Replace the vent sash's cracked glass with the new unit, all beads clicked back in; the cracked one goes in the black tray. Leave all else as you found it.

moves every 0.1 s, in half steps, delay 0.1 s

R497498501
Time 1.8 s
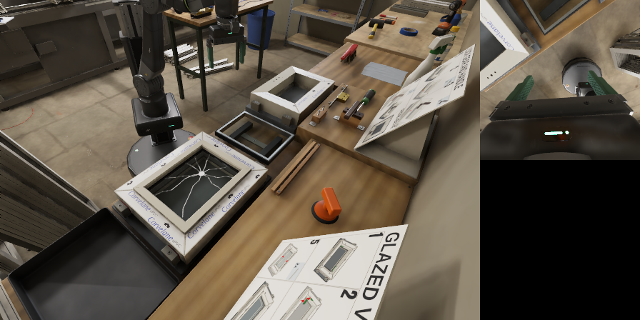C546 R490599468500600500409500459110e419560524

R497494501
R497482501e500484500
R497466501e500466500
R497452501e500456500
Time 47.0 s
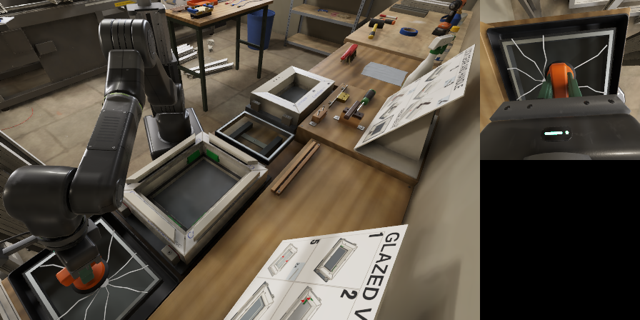C546 R424633293487598484422500562026e438555393

R503514504
hold
R501500503
hold
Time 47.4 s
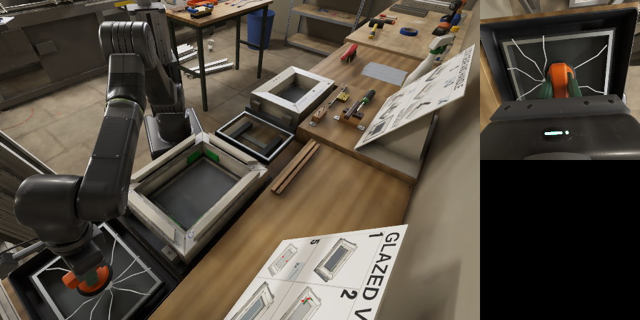C546 R424637294487598484422500562026e438556392

hold
R500498504493500492500
R497498505488500485500
R497498505485500481500
R497498505484500478500
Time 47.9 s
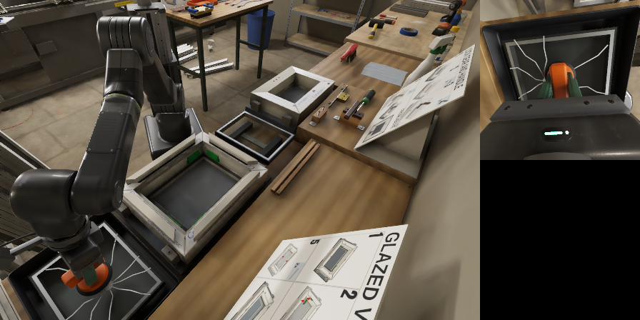C546 R424636294493598479422507562026e437554394

R497500505482500478500
R497500505482500478500
hold
R500506504498500495500
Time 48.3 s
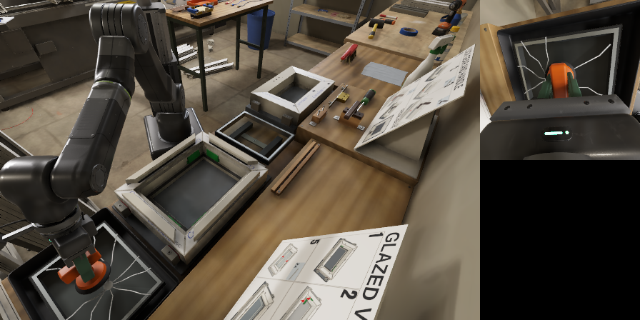C546 R423635295506594468424525560026e433549399

R501508503
hold
R501504503
R501488503
R501468503502500501500
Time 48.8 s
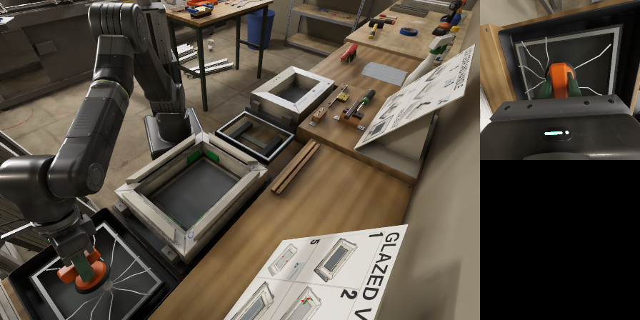C546 R423635295507595468424526560026e433549400

R499450506508500511500
R498450508514500521500
R503452517519500525500
R511452528520500523500
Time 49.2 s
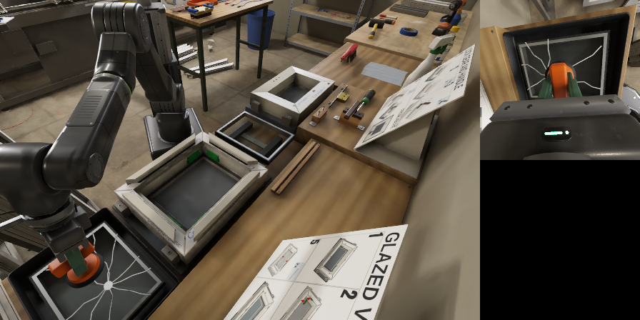C546 R423626295498597475422514561026e434549400

R534462553514500516500
R553480576506500510500
R566492590
R569496593
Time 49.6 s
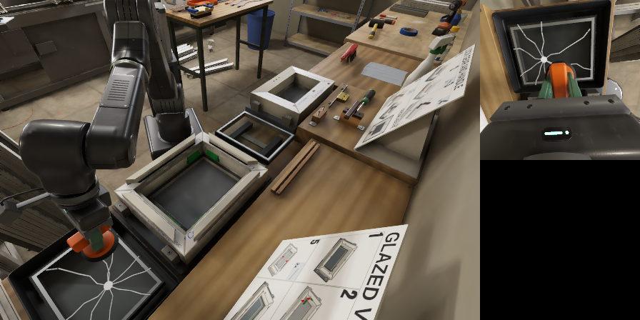C546 R431620307487598483421500562026e439545406

R571498594
R569498593
R569498593
R570500592
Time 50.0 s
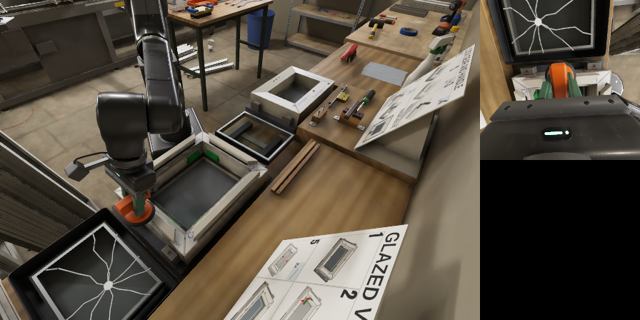C546 R446620327487598483421500562026e443536423

R570500592
R569498593
R569498593
R569498593
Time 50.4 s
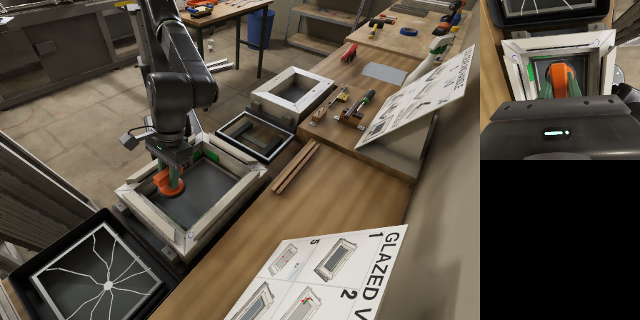C546 R461620346487598483421500562026e444531438

R570500592
R569500593
R569500593
R570498592
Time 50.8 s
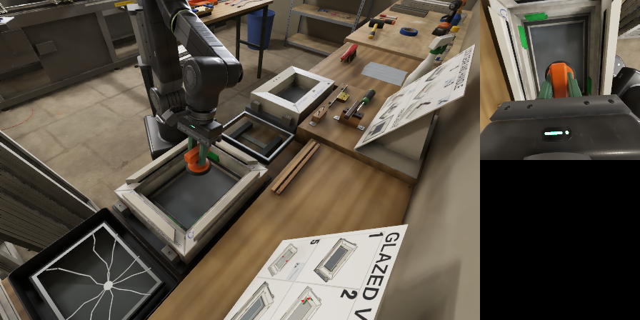C546 R476620366487598483421500562026e443528450

R570498592
R570498592
R570500592
R570500592
